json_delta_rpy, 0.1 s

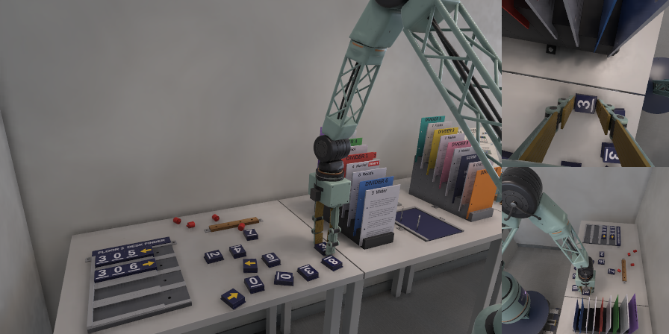R 626 -69 32, 0 0 -100, -97 23 0, 59. Base. Camera -17 749 639, 75 -58 -31, -61 -79 0

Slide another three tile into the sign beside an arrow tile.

{"arm": {"grip": 0.11}}
